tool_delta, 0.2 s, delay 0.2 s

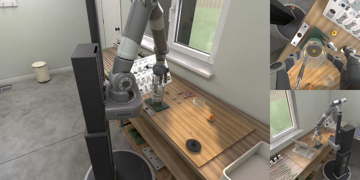R 172 601 1016, 0 100 0, 42 0 91, 79, tips 0 -56 176, 30 96 176, 0 46 178, -30 95 176. Base. Camera 780, 0 53 85, 100 0 0

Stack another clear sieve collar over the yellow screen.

R501500510500500500485t500515499i500500500m500479497r500500500 B500500500
